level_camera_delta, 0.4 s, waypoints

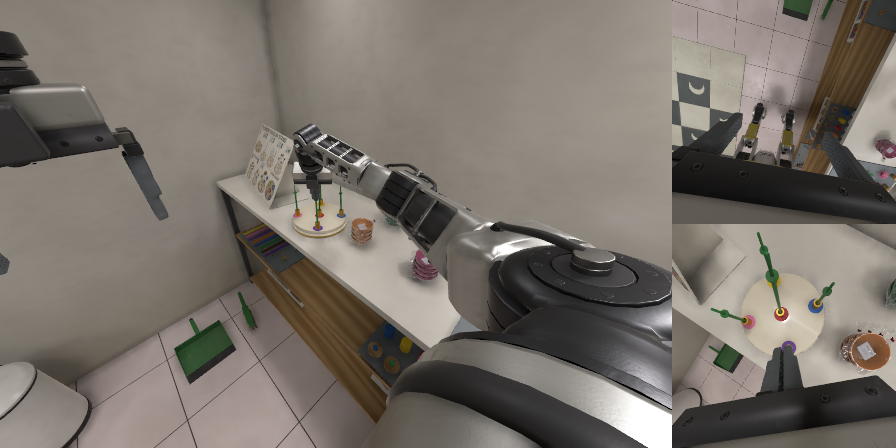R -66 340 654, 1 93 38, 100 0 -2, 2. L -247 132 179, 0 100 0, 71 0 71, 110. Base. Head -45 35. Camera 504, 0 57 82, 100 0 0

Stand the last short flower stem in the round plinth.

R500517500500500500498 L500500500
